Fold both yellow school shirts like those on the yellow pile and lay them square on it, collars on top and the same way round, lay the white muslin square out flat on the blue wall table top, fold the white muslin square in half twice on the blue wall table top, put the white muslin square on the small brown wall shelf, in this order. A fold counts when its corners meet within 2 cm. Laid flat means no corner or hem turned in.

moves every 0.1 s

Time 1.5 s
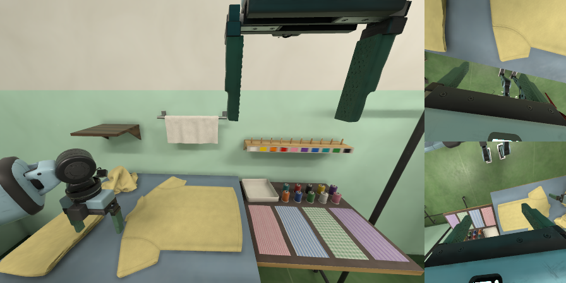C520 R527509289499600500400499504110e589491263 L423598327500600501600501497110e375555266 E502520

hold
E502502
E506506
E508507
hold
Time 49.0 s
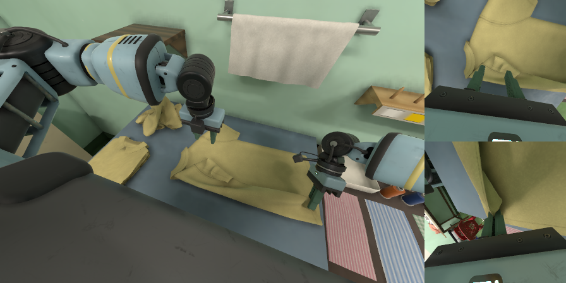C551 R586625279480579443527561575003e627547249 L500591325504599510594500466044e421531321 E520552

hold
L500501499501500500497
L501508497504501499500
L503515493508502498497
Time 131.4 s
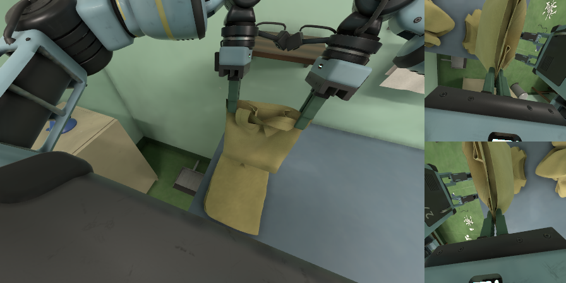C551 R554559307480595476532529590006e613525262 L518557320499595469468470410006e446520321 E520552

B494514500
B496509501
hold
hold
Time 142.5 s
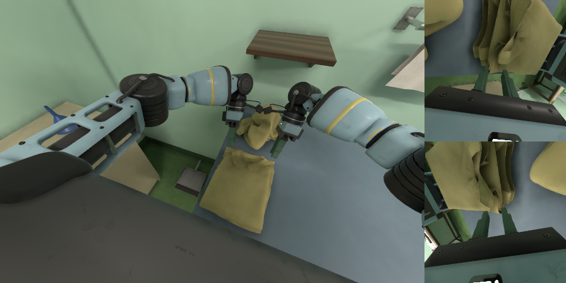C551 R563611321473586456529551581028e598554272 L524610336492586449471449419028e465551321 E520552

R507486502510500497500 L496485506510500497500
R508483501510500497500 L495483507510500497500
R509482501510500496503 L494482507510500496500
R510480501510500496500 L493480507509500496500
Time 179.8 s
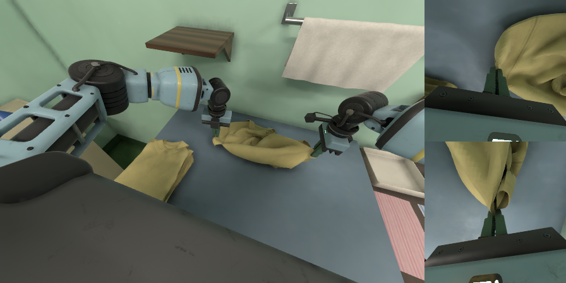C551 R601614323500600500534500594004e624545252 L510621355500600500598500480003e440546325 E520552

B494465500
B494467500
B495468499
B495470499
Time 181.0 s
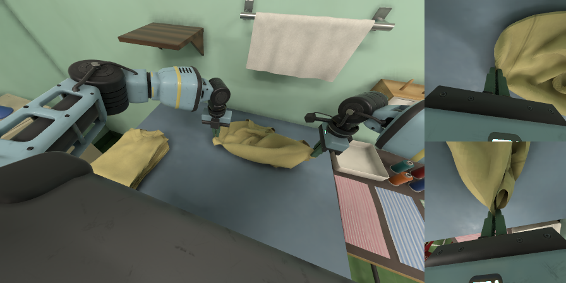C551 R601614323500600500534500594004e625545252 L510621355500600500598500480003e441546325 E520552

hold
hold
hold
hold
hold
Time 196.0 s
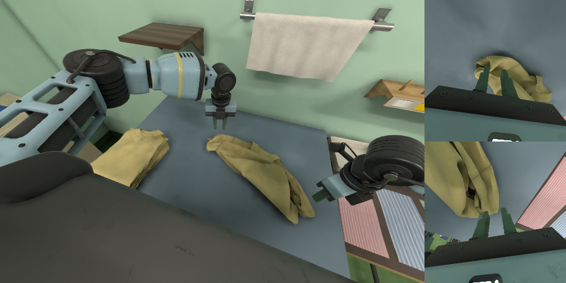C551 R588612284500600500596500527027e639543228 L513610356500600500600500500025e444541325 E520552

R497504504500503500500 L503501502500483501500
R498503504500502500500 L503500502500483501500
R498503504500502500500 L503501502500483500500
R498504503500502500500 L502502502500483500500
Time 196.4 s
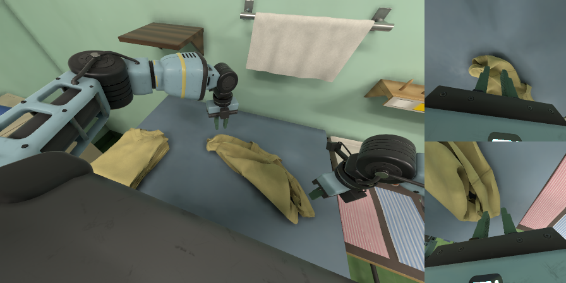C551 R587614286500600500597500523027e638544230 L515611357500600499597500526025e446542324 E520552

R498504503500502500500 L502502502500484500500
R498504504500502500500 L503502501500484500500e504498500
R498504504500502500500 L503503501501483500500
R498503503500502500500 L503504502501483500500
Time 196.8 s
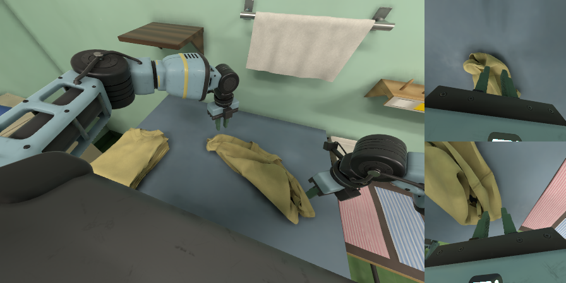C551 R586615287500600500598500520027e638545232 L516611358500600500587500550025e447541324 E520552

R498503503500503500500 L503504502500483500500
R499504504 L502504501500483500500
R499504503500502500500 L502505501500483500500
R498503503500502500500 L502505501500483500500
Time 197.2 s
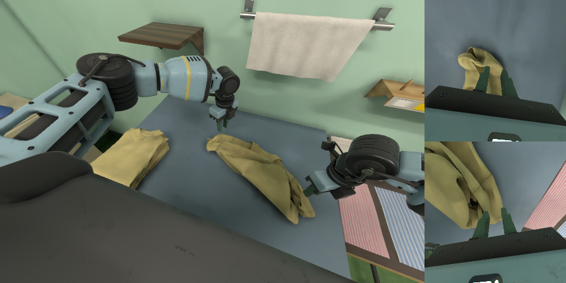C551 R586617288500600500599500516027e637546233 L517614358500600500571500570025e449543324 E520552

R498504503500502500500 L502505501500483500500
R499504503500502500500 L503505501500484500500e506500500
R499504502500502500500 L503506501500484500500e507499500
R499504502500502500500 L503505501500483500500
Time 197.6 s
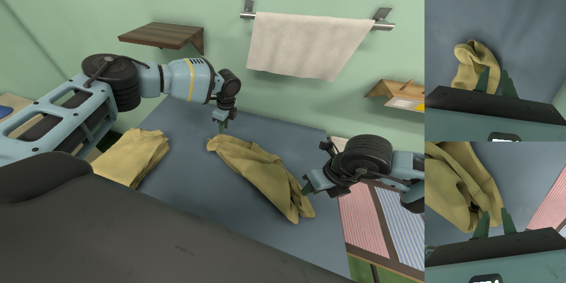C551 R585619290500600500599500513027e636547235 L518616359500600500551500586025e451543324 E520552

R499504502500503500500 L501506501500483500500
R499503503 L501506501500484500500
R499502502500501500500 L502504500500489500500
hold
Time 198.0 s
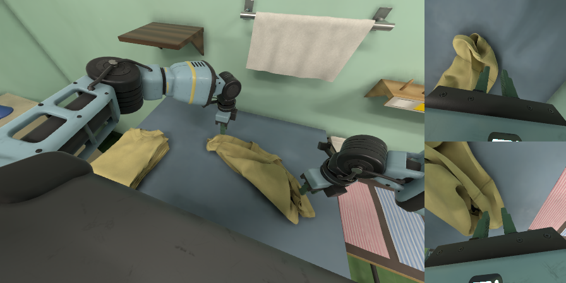C551 R585620290500600500599500511027e636548236 L519618359500600500533500594025e452545324 E520552

hold
hold
R504507501 L499508500
R507513501 L499516499
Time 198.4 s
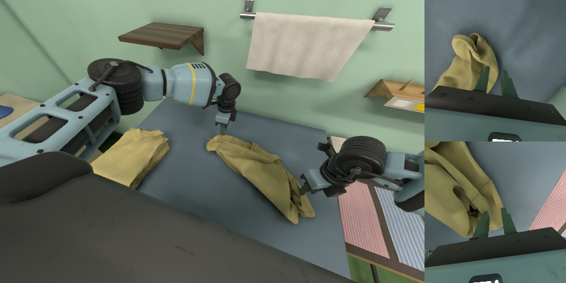C551 R586622291500600500599500511027e636548236 L518620359500600500533500594025e452545324 E520552

R507515500e501503498 L500517499
R505513500 L500513500
R502510501 L499511500
R500509500 L500510500
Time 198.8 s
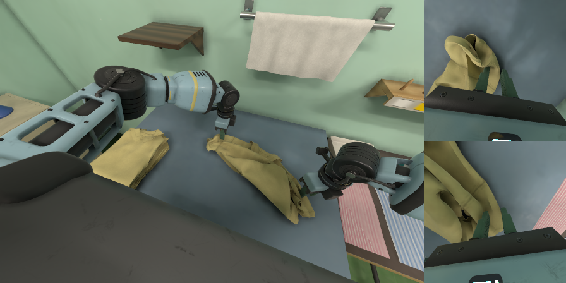C551 R588627291500600500599500511027e636550235 L518626359500600500533500594025e453549324 E520552

R500508500 L501508500
R500508500 L500507500
R500506500 L500506500
R500505500 L500504500
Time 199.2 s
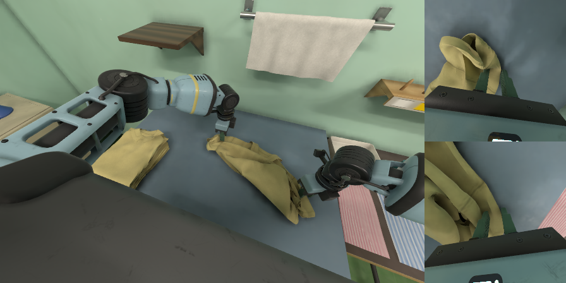C551 R588630291500600500599500511027e635551236 L519629359500600500533500594025e454551323 E520552

hold
hold
hold
R499502500500500500493 L499502499500500500490
R497502500500500500487 L498502497500500500490
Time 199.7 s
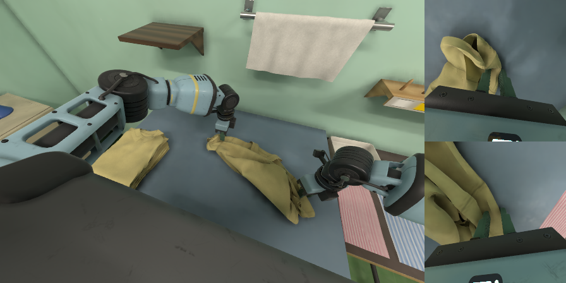C551 R587630291500600500599500511017e635552236 L519629358500600500533500594015e454551324 E520552

R496502500 L498502497500500500490
R497502500500500499493 L498502497
R496502499500500500493 L499502497500500501497
R497502499 L499502496500500501495
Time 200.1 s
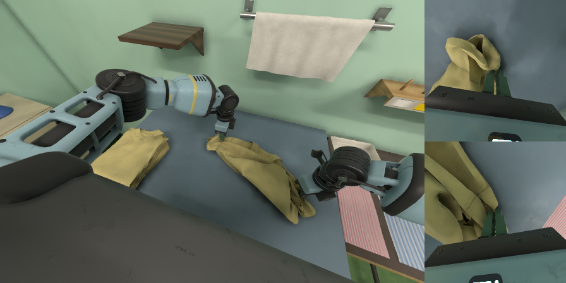C551 R586630291500600500599500511004e635552237 L518629357500600500533500594004e453551324 E520552

R497502499 L499502497500500500500
R497502499 L498502498
hold
L499502499
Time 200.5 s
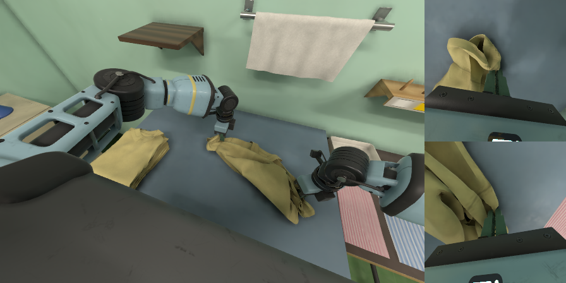C551 R585630291500600500599500511004e635552237 L518629356500600500533500594004e452551324 E520552

L500502499500500500490
hold
hold
R501495501500496500500 L499495499500502501500e499493500
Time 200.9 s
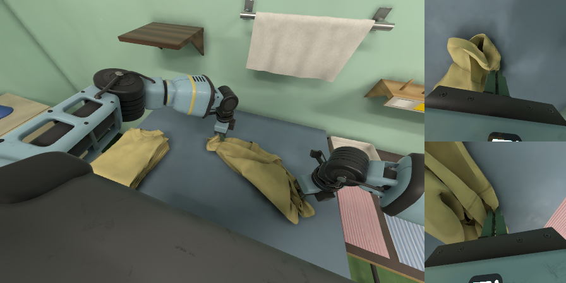C551 R585630291500600500599500512004e635552237 L518628356500600500534500594002e451551324 E520552

R502487502500491500500 L498487499500504501500e498489501
R502481502500489500500 L499481499500504500500e495488501
R502479502500489500500 L498480498499504499500e493488501
R502479503500489500500 L498480497499505500500
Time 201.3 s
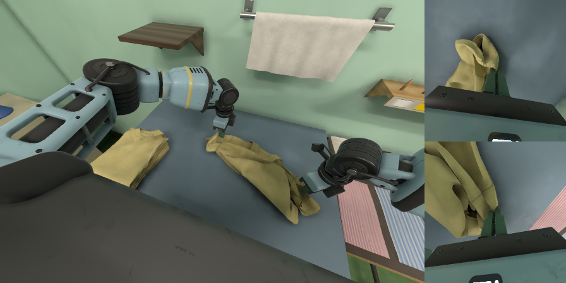C551 R586622292500600500596500528004e635548236 L517621355500600500540500592002e450546324 E520552

R502478503500489500500 L498479498500505500500
R503478503500489499500 L498478497500505500500
R503477503500489499500 L498476497500505500500
R503475504500489500500 L498476496500505500500
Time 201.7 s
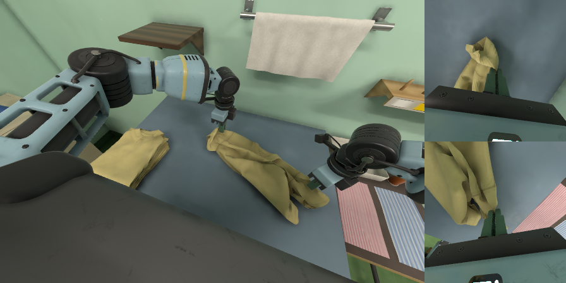C551 R587612293500600500590500543004e636544236 L516611354500600500547500588002e447541324 E520552

R503475504499490500500e500486500 L498476496500505500500
R503475504499490500500e500485500 L497475496500505500500
R503474504500489500500 L497473496500504500500
R503472504500489500500 L497473495e494483498
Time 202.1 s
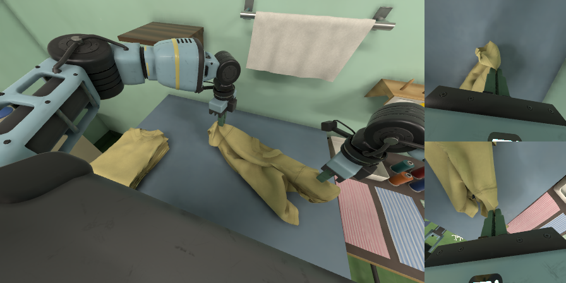C551 R588600295500600500582500557004e636538235 L515599352500600500552500585002e443535324 E520552

R504471505500490500500 L497471495499498500500
R504470506500491500500 L496470495500496501500
R504468506500490500500 L495469493500497500500
R504466506500490500500 L495466492500497500500
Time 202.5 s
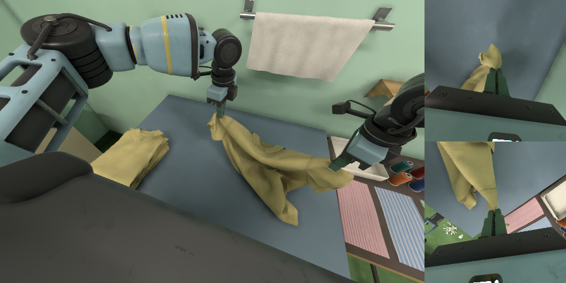C551 R590587297500600500572500569004e635533235 L513586349500600500549500587002e440528323 E520552

R504465506500490500500 L495465492499497500500
R504465506499490500500e498493503 L495464492499497500500e494480495
R505465507499491499500 L495464492500496500500
R504465506500491499500e494479503 L495464492500496501500e498489497
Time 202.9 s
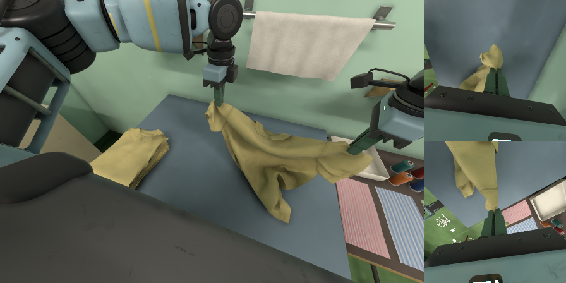C551 R592571300500600500561500579004e634528237 L511569345500600500544500590002e437519321 E520552

R503463506500490500500e494476501 L495464493500497501500e497482494
R503464505500490500500 L495465493500497500500
R503466504500491500500 L497464493500497500500
R503467504500493500500 L497466495
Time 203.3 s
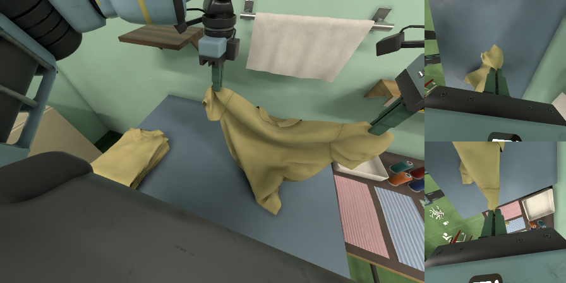C551 R593556302500600500549500587004e631520238 L509554342500600500540500592002e436512319 E520552

R502466504500495500500e491480503 L497466496500498500500
R501466504500496499500e490476500 L497466495
R501466503500496499500e489477501 L497466495500499500500
R502466503500496500500e488476500 L498466495500498500500
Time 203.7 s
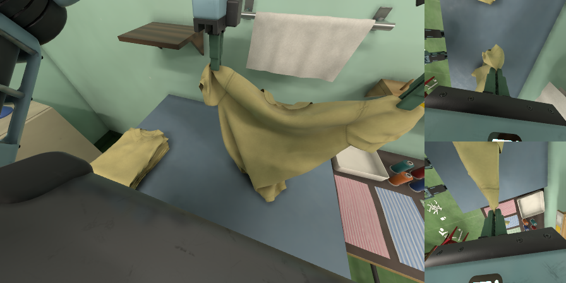C551 R594540304500600500544500590004e627511239 L507539340500600500538500593002e437506316 E520552

R502466503500496500500e488477500 L499466496
R501466503500496500500e488482502 L498466496500499500500
R501466502500496500500e487484504 L498466496500498500500
R501467502500496500500 L498467497
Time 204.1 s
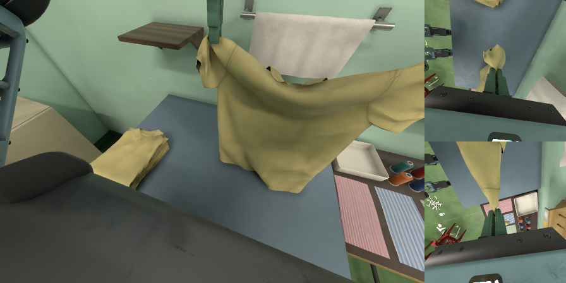C551 R594525305500600500538500593004e621502239 L507524338500600500535500594002e439499312 E520552

R501466502500497499500 L498465497500499501500
R501466502500497499500e482478502 L499466497500499501500e511482488
R501469501500496500500e480474497 L499469497501498500500e510482487
R500480500e486482497 L499480498
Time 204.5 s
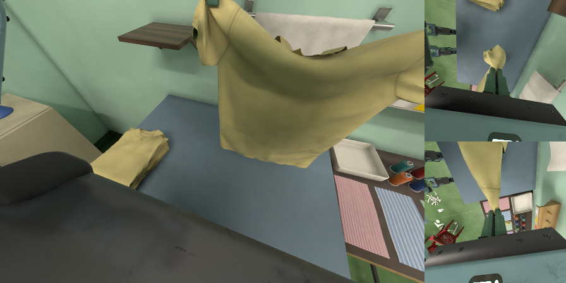C551 R595511306500600500533500594004e614493240 L506510337500600500533500594002e444492307 E520552

hold
hold
R501501501
hold
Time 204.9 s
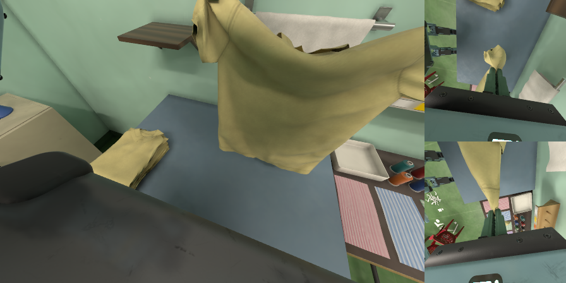C551 R595511306500600500533500594004e612492240 L506510337500600500533500594002e445491307 E520552

hold
hold
R499500500
hold
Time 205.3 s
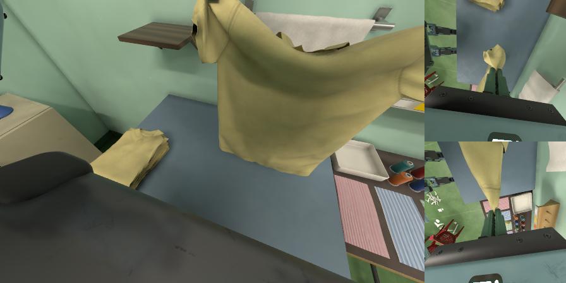C551 R595511306500600500533500594004e612492240 L506510337500600500533500594002e445491307 E520552

hold
hold
hold
hold
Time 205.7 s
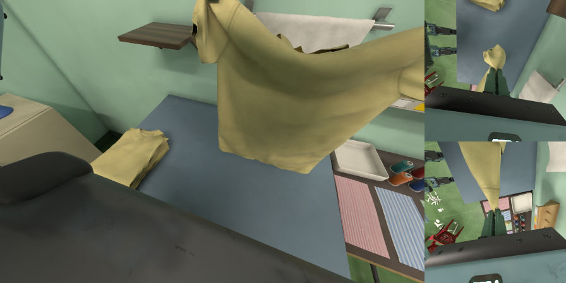C551 R595511306500600500533500594004e612492240 L506510337500600500533500594002e445492307 E520552

hold
hold
hold
hold
hold
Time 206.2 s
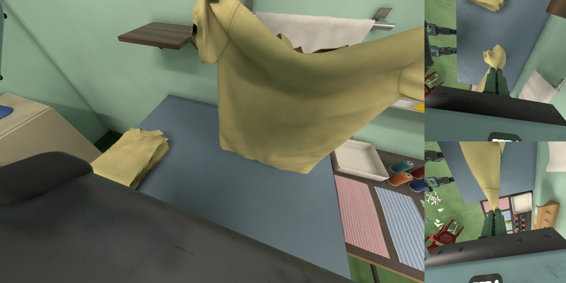C551 R595511306500600500533500594004e612492240 L506510337500600500533500594002e445492307 E520552

hold
hold
hold
hold
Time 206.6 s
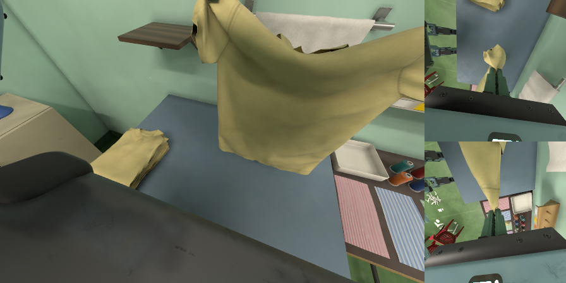C551 R595511306500600500533500594004e612492240 L506510337500600500533500594002e445492307 E520552

hold
hold
hold
hold
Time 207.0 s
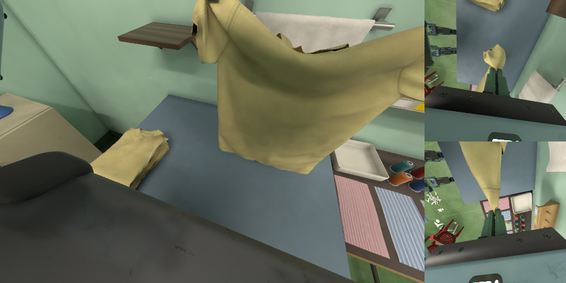C551 R595511306500600500533500594004e612492240 L506510337500600500533500594002e445492307 E520552

hold
hold
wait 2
B500501499
B499503493
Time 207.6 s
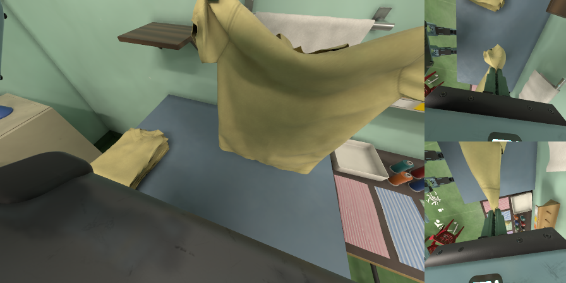C551 R595511306500600500533500594004e612492240 L506510337500600500533500594002e445492307 E520552

B499507484
B498512473
B497517463
B496522454
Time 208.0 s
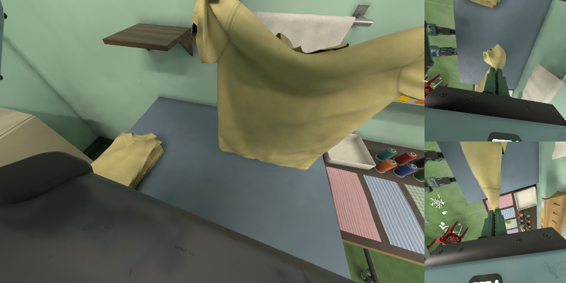C551 R595511306500600500533500594004e613492242 L506510337500600500533500594002e444491306 E520552

B496525446
B496528439
B496531433
B495533428
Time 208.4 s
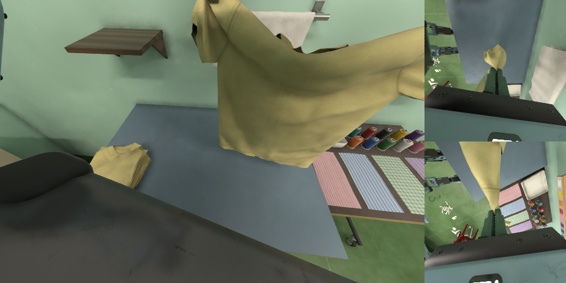C551 R595511306500600500533500594004e613492243 L506510337500600500533500594002e444491305 E520552

B495535424
B495536422
B495537421
B495536421
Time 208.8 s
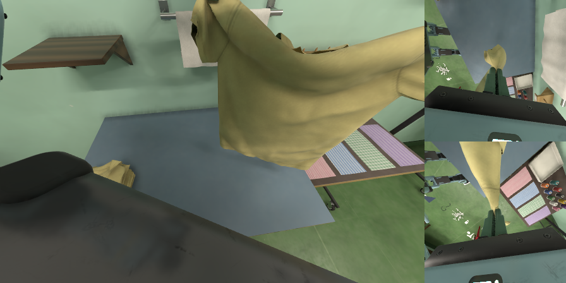C551 R595511306500600500533500594004e613492243 L506510337500600500533500594002e444491305 E520552

B496535423
B496534426
B496532431
B496529437
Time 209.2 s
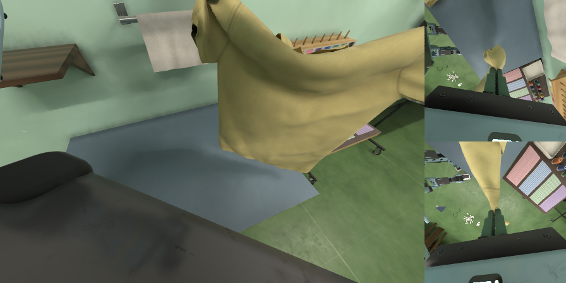C551 R595511306500600500533500594004e613492243 L506510337500600500533500594002e444491305 E520552

B496526444
B496522451
B497518460
B497514469
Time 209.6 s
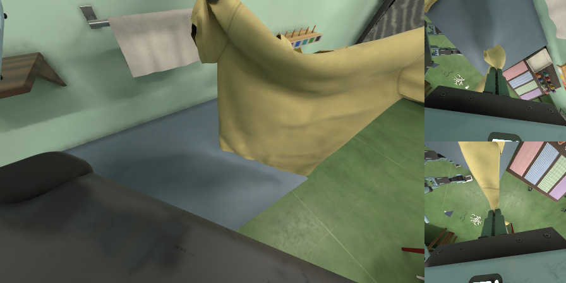C551 R595511306500600500533500594004e613492241 L506510337500600500533500594002e445492306 E520552

B498509479
B499505489
hold
hold
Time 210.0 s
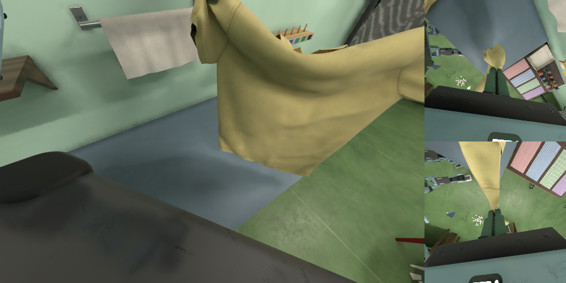C551 R595511306500600500533500594004e612492240 L506510337500600500533500594002e445491307 E520552

hold
hold
hold
hold
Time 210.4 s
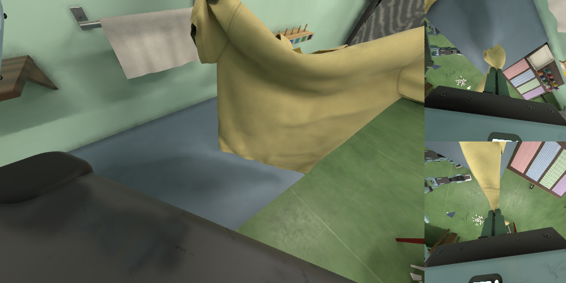C551 R595511306500600500533500594004e612492240 L506510337500600500533500594002e445491307 E520552

hold
hold
hold
hold
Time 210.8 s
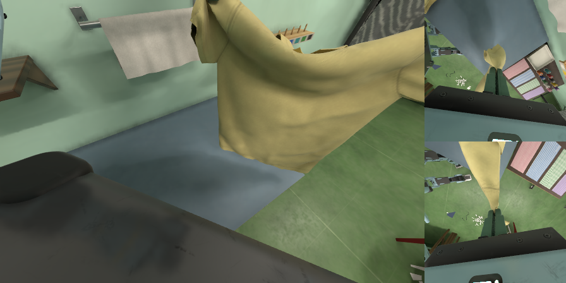C551 R595511306500600500533500594004e612492240 L506510337500600500533500594002e445492307 E520552

hold
hold
hold
hold
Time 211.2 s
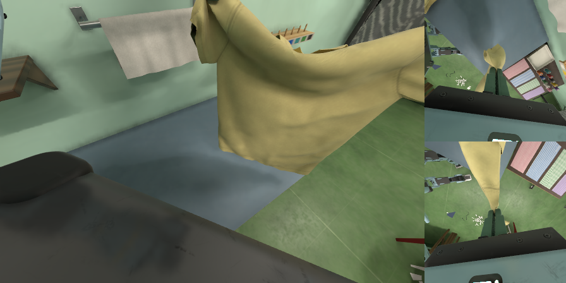C551 R595511306500600500533500594004e612492240 L506510337500600500533500594002e445492307 E520552

hold
hold
hold
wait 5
R498500503501502500500 L499500510504503500500
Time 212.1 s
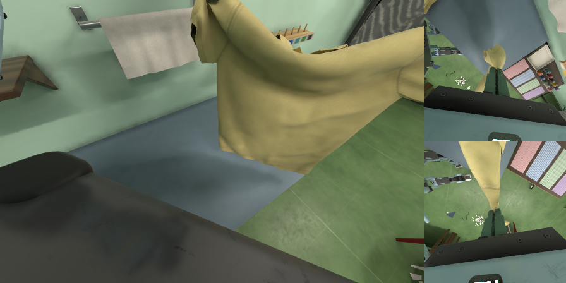C551 R595511306500600500533500594004e612492240 L506510337500600501533499594002e445491307 E520552

R495500506503505500500 L498500520508505501500
R494500508503506499500 L498501523509506501500
R494500508503505499500 L499501523509507501500
R494500507503505500500 L499500523509506500500
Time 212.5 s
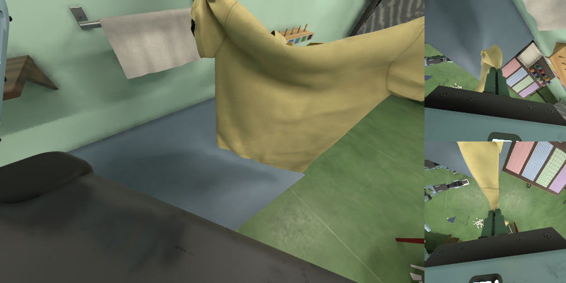C551 R592511309501600505541495591004e611491241 L505510347499599514542488590002e446492307 E520552

R494500506503505500500 L499500523509506500500
R494500506503505499500 L500500522509506501500
R494501506503505499500 L501500522509506501500
R494501506503505500500 L501500522509507500500
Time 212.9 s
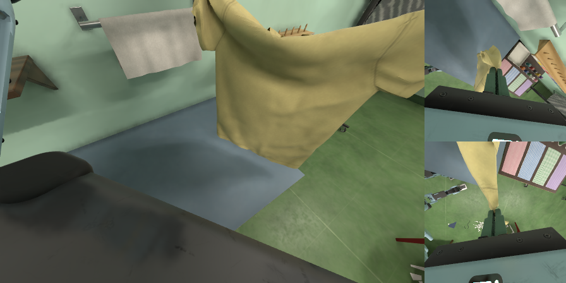C551 R589511312502600509548491587004e610491242 L505510357500596527550477583002e446493308 E520552

R494500506503505500500 L502500522510507500500e498500500
R493500506503506499500 L502500522510506501500e499499499
R493500505503506499500 L502500521509506501500
R494500505503505500500 L503500521509506500500
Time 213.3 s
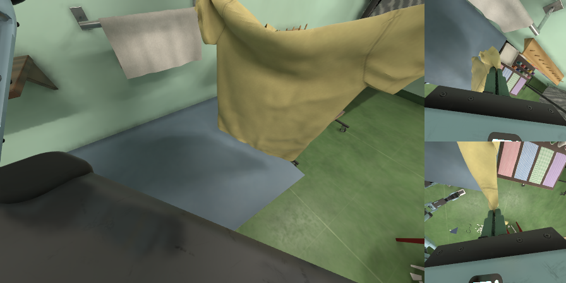C551 R586511314504599513555487583004e609490242 L506510366502592539558467574002e446493308 E520552

R494501505503505500500 L504501521509506500500
R494501505503506499500 L505500520509508500500
R494500504503507499500 L505500520508509499500
R493500504503507499500 L505500520508509498500
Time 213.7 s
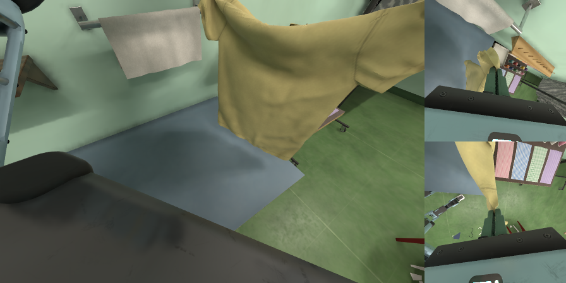C551 R584512316506598517562483576004e608489242 L508510375508586550566458562002e445495310 E520552

R492500503502507499500 L506501520508509498500
R492501503502507499500 L507501520508509499500
R493501503503507499500 L507501520508509499500
R493501503503507499500 L508501519508510498500e496504503
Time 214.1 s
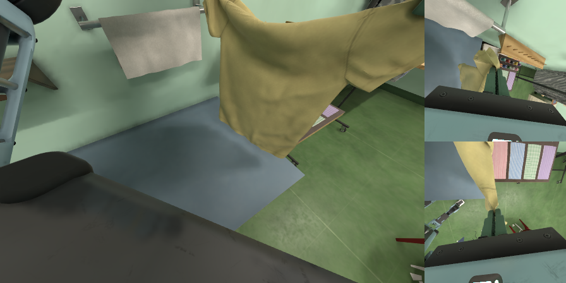C551 R580512318510598520570479568004e606488243 L511511384517580558573450547002e444499312 E520552

R493501502502507499500 L508501519508510498500
R492501502502507499500 L508500519508509499500
R491501502502507499500 L509501519508509499500
R492501502502507499500 L510501518508509498500
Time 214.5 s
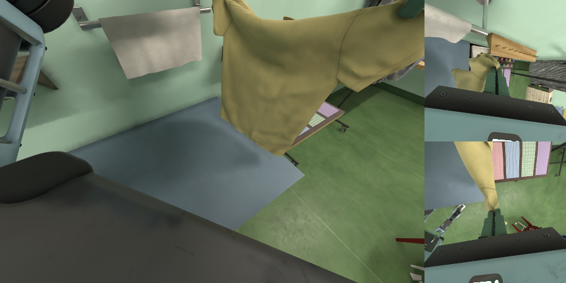C551 R577513319514597521576476560004e603487243 L515511392527573563577444530002e444501313 E520552

R492501501503507499500 L510501518508509498500
R491501500503507498500 L510501518508509498500
R492501500502506499500e493494499 L510501517508509499500
R495500501501504500500 L506501511
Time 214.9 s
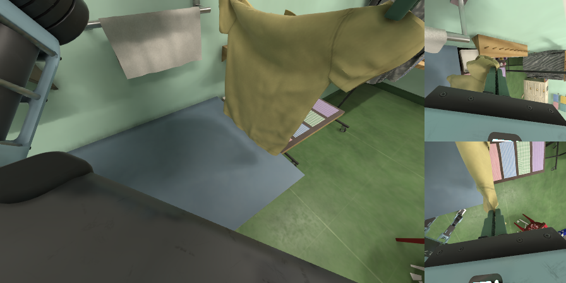C551 R573513319517596523581473551004e601485243 L519512400537565566579441514002e446506316 E520552

L502500503502502500500
L501499500
R500500499
hold
